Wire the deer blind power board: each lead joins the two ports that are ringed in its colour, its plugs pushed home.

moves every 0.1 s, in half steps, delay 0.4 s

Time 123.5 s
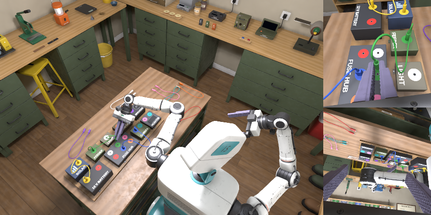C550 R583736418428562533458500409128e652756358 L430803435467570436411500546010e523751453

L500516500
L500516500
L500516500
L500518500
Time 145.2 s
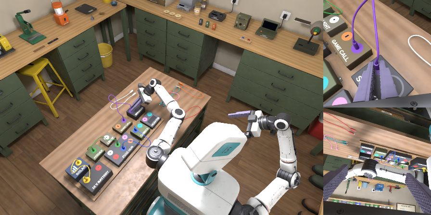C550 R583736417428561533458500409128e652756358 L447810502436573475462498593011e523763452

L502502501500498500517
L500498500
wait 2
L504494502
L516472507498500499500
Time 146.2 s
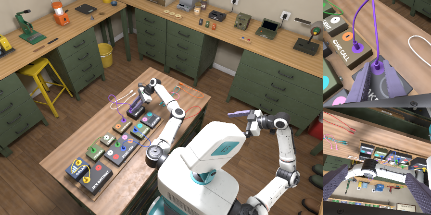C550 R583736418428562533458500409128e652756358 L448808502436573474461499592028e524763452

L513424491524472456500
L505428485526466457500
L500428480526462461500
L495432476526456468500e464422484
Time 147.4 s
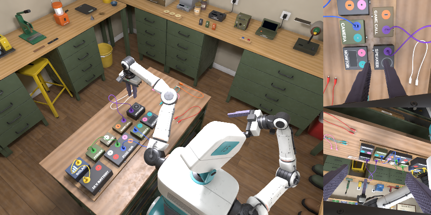C550 R583736418428561533458500409128e652756358 L454763492502600502410500543028e510715447

L487520452511440500500
L488522459508444501500
L489524466505450502500
L494522475503460503500e524524500
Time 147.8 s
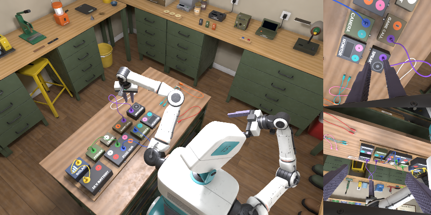C550 R583736418428562533458500409128e652756358 L450763480500598518400500499028e518711442

L494516484501472503500
L497510492500486500500
L499504497500496500500
hold
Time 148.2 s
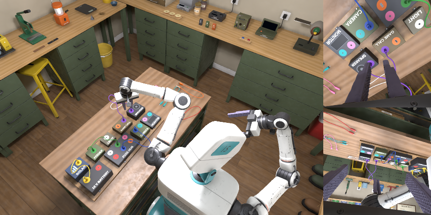C550 R583736418428562533458500409128e652756358 L448768471490597523409501458028e526717441

hold
B501500499
B507500492
B518500478
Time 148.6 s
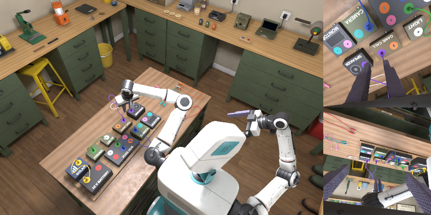C550 R583736418428562533458500409128e652756358 L447769470487597523414500450028e528719441

R505502502 L505500504 B531499462
B541498449
L507500503 B549497440
R503500499 B553497434
B555497431
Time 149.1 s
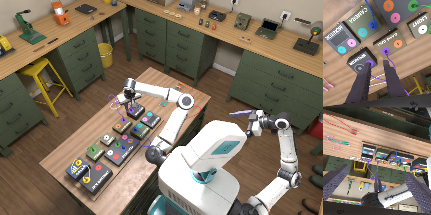C550 R587736419430562535455500411128e655756357 L453769475489597523412501453028e534719444

B553497433
B549497439
B541497449
B531498461
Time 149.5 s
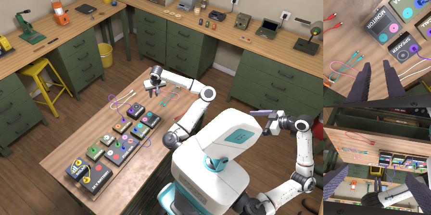C550 R615736424437562547440500420128e670756351 L494769503493597525405500469028e567719458

B519499475
R494498499 L494500499 B508500491
R493498501 L492500499 B504500507
B509501523
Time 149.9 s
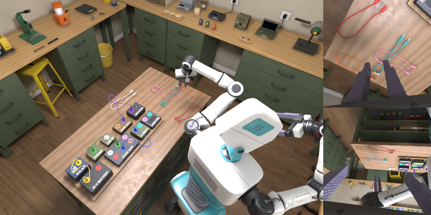C550 R646736424447561558426500433128e685756341 L541769524497597525401500488028e604720466

L499500502 B518501538
R504504506 L503502503 B525501550
L499502502 B530501560
L497502501500498500500 B532502566
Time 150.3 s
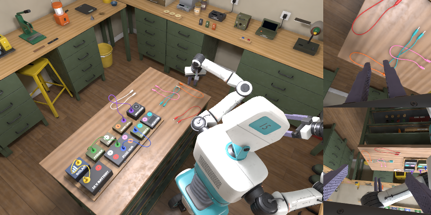C550 R652736423449561560424500435128e689756340 L551769528498597526400500491028e612720468

L497502501 B533502568
R499500502 B532502567
B530502562
B526502554
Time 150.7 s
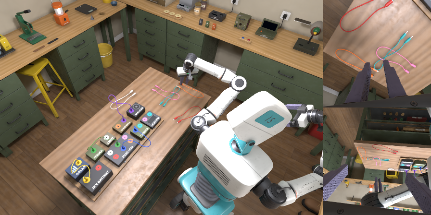C550 R651736441441561552434500425128e700756363 L536769528494597525403500477028e606719478

B520501542
L503498499 B513500528
R502498496 L503498499 B505500512
R502498495 L503498499
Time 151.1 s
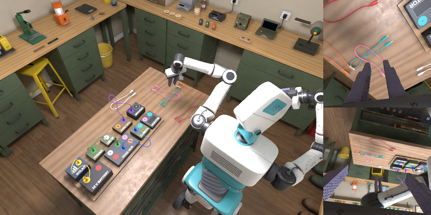C550 R647736464431562539451500413128e711756398 L516769526489597523410500457028e594719491

L500500500500502500500
L500500500
hold
hold
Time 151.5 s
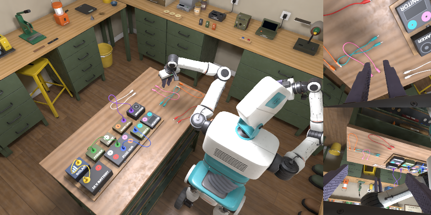C550 R643736474428562532459500409128e713756414 L507769523487597522414500448028e589719496

hold
L498502504500518500500
L497504507499538502500
L494504508500550500500
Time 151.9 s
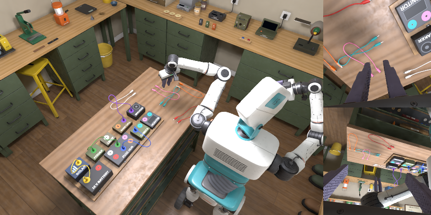C550 R644736473428562532459500409128e713756413 L508769523487597522414500449028e589719496

L493504510500558500500
L495504511502562501500
L495504511502564501500
L494504513500564500500
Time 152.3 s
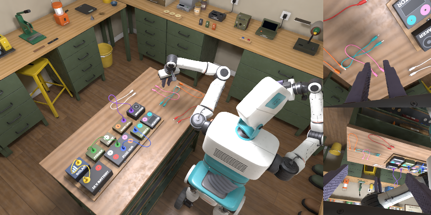C550 R644736473428561532459500409128e713756413 L507770524490597524407500462028e587717496

L494506513500564500500e451470496
L492506512502564501500
L493504510502562501500
L494504513500562500500
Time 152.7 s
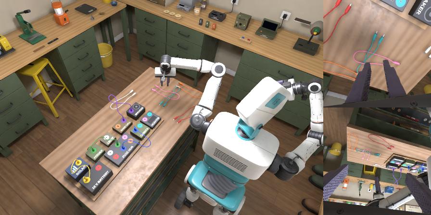C550 R644736473428561532459500409128e713756413 L506771527502596526400500508028e578710495

L494506513501564498500
L494506513503562499500
L494506513503562499500
L494504513500562500500
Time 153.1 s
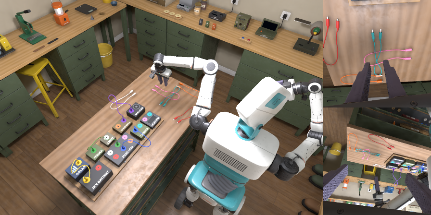C550 R644736473428561532459500409128e713756413 L505772529514596522416500555028e567705495

L492506512500562500500
L492506512501564498500
L494506513501564498500e457506503
L493506515503562499500
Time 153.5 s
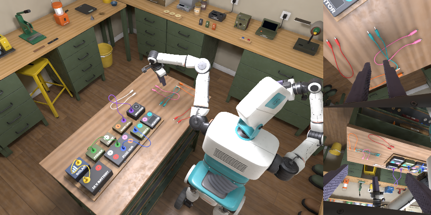C550 R644736473428561532459500409128e713756413 L503773532525596513452500588028e556704495

L493506515501562498500
L493506515500562500500
L493508515500562500500
L493508515501562498500
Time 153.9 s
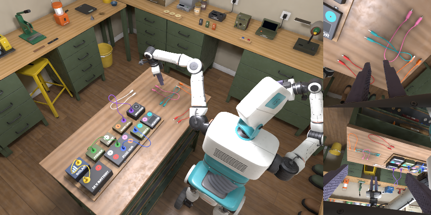C550 R644736473428561532459500409128e713756413 L502774535529596499500501600028e547706497

L492508514499562497500
L492508514499562497500
L493510515501562498500
L497510512500562500500
